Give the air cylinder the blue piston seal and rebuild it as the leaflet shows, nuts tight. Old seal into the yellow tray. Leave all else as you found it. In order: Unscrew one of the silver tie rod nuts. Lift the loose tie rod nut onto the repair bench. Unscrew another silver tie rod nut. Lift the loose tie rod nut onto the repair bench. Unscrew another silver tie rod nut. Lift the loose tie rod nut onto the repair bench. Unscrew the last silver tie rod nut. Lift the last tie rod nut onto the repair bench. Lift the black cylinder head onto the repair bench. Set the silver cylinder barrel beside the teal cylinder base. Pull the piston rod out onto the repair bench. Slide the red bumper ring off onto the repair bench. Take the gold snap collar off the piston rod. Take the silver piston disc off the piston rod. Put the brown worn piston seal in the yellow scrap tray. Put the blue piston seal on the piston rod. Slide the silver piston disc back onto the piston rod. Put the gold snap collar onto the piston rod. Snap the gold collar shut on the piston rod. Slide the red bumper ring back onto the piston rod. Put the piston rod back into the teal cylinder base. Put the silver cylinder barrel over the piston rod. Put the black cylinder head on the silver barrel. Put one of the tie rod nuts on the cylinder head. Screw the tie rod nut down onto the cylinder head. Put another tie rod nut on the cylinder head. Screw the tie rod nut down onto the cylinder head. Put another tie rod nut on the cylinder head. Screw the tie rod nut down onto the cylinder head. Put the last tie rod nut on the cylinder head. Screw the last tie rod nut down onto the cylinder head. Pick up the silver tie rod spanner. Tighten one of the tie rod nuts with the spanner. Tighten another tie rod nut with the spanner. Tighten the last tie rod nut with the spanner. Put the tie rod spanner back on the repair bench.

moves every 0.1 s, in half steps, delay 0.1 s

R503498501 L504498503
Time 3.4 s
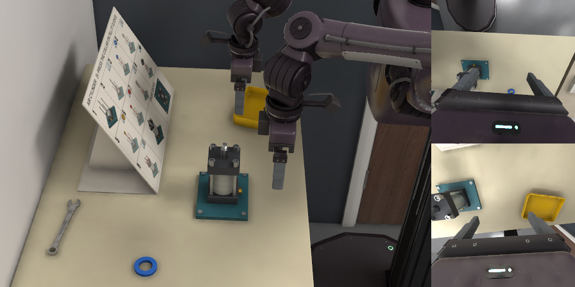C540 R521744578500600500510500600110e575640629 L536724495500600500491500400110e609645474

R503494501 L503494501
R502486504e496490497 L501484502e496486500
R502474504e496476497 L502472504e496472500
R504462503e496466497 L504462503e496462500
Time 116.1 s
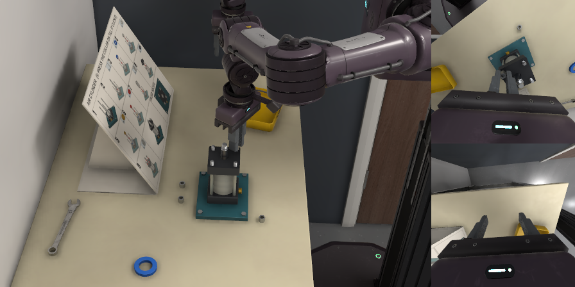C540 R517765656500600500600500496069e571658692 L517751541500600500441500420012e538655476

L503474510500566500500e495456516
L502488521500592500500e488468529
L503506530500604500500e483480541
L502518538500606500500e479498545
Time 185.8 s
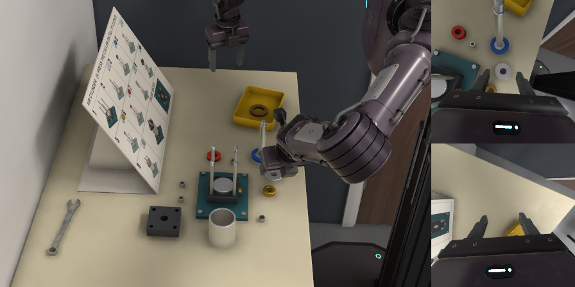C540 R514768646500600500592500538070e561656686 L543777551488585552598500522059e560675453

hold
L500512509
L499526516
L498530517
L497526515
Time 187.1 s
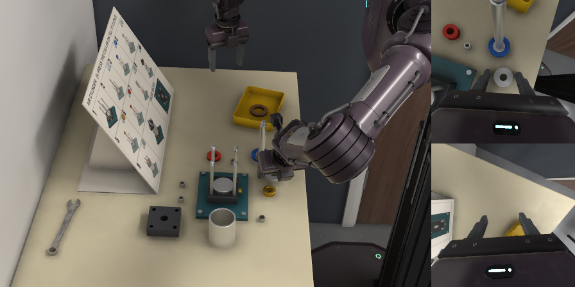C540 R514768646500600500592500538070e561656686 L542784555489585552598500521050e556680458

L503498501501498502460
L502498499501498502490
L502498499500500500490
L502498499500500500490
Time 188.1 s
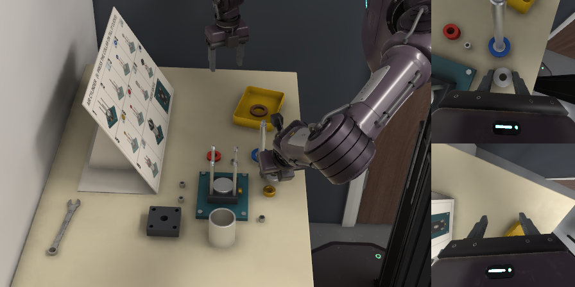C540 R514768646500600500592500538070e561656686 L542784555488585552598500522043e556680458

L501422502
L498410505
L495406512e498452492
L494406519e489454501
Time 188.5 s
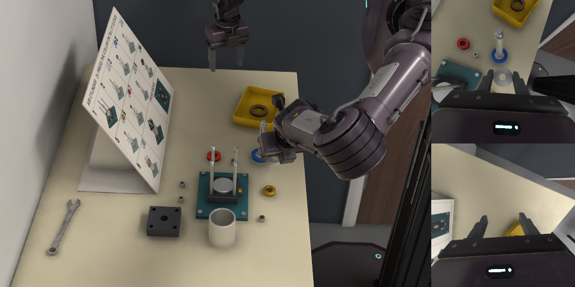C540 R514768646500600500592500538070e561656686 L541768556488584552598500522043e559673453

L489410531
L485420540
L478450552
L475484559
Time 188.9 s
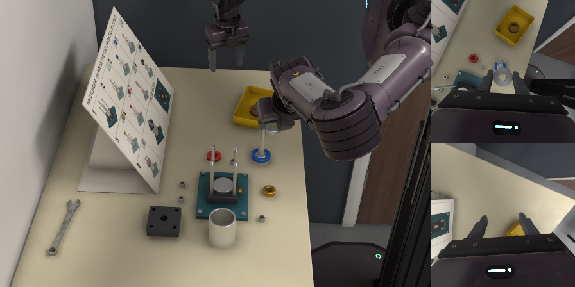C540 R514768646500600500592500538070e561656685 L538748562488585552598500522043e555664455

L481516542
L493532517
L503522501
L504506495
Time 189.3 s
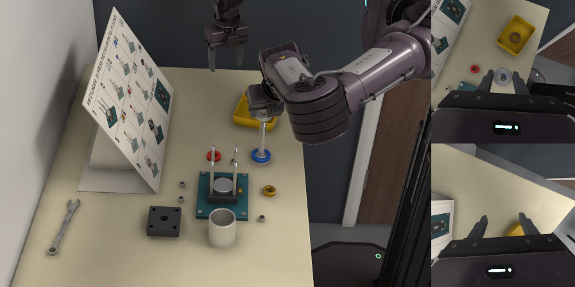C540 R513768646500600500592500538070e561656686 L534750571488585552598500522043e546665464

hold
hold
hold
hold
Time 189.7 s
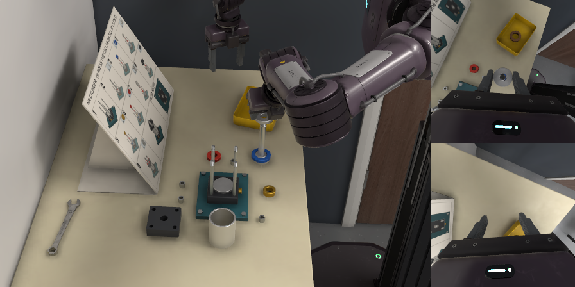C540 R514767646500600500592500538070e561656686 L534751571488585552598500522043e546666464

hold
L502498499
hold
hold
L502508499
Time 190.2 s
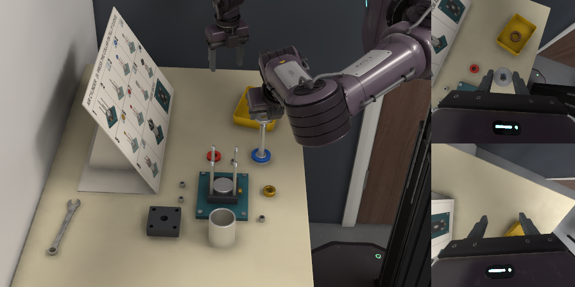C540 R514768646500600500592500538070e561656686 L534751571488585552598500522043e546666464

L504516500
L504522500
L504526498
L502534499e492510511
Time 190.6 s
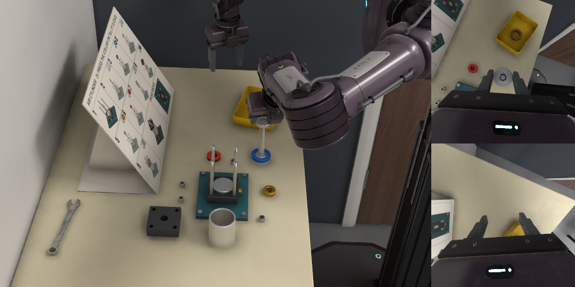C540 R514768646500600500592500538070e561656686 L534755571488585552598500522043e546668465

L502546499e492518511
L502556499
L501564497
L502564499
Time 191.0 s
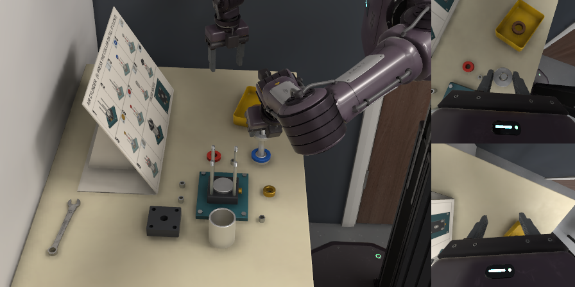C540 R514768646500600500592500538070e561656686 L534766571488585552598500522043e545673467

L502558499
L504544498
L504530498500500500516
L502514499
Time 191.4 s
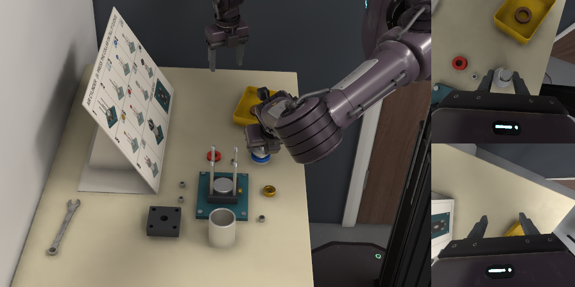C540 R514768646500600500592500538070e561656686 L534778571488585552598500522043e545680469

hold
hold
hold
hold
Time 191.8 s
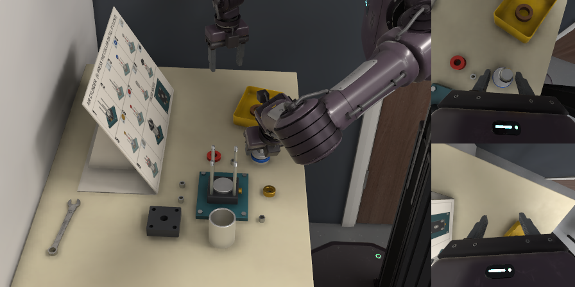C540 R514768646500600500592500538070e561656686 L534779571488585552598500522059e545681470

hold
hold
L505476479
L511456456500500500490
L514466429
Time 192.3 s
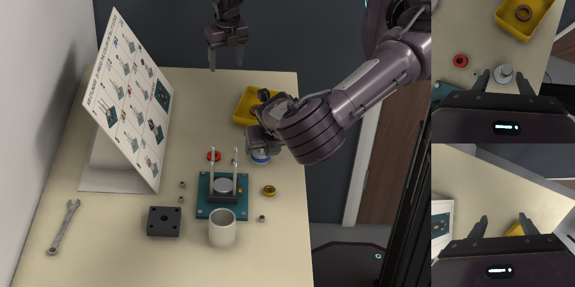C540 R513768646500600500592500538070e561656686 L535776568488585552598500522059e546679468

L518490409500502500484
L516506403
L513516405
L512520412
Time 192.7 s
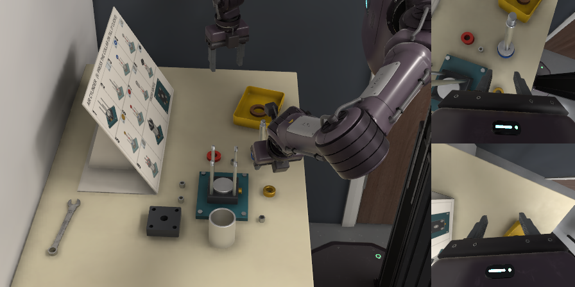C540 R514767646500600500592500538070e561656686 L538774549489585552598500521043e559673453

L511520426
L507512458
hold
hold
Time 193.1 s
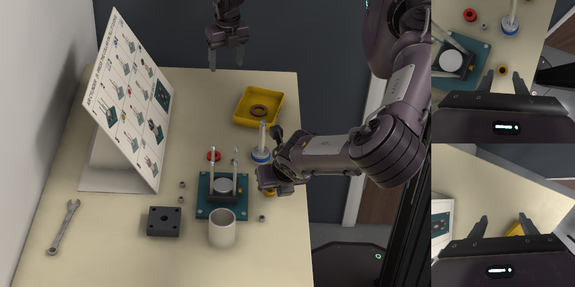C540 R514767646500600500592500538070e561656686 L540777536489585552598500521043e571671446

hold
hold
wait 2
L504500500
hold
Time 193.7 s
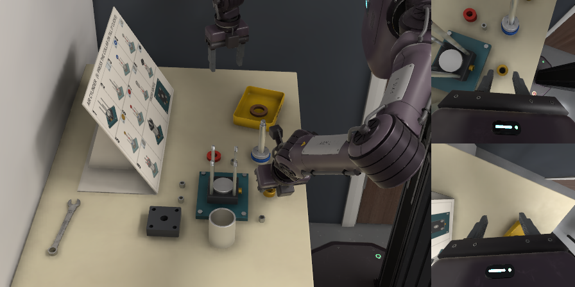C540 R514768646500600500592500538070e561656686 L539778536489585552598500521043e571671446

hold
hold
L496510509
L491522518
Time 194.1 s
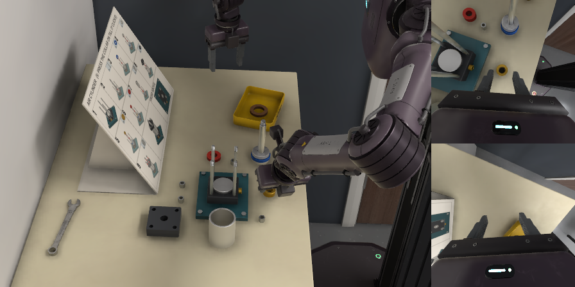C540 R514767646500600500592500538070e561656686 L540778536489585552598500521043e571671446

L492526520
L496524518
L499514512
hold
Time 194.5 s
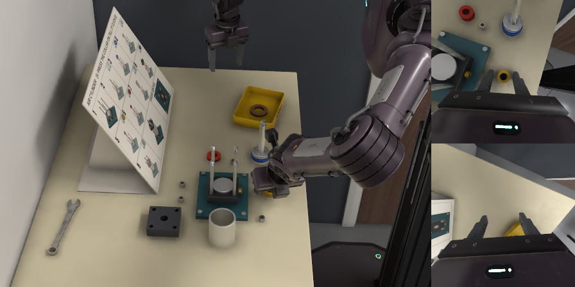C540 R513768646500600500592500538070e561656686 L538784541489585552598500521043e565674450

hold
L504498498500500500460
L502500499500500500460
L502500499500500500460
hold
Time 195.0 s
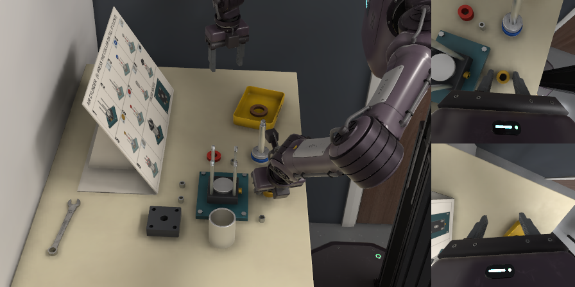C540 R514767646500600500592500538070e561656686 L538784540489585552598500521043e565675450

L503498501
L503498501501500502464
hold
hold
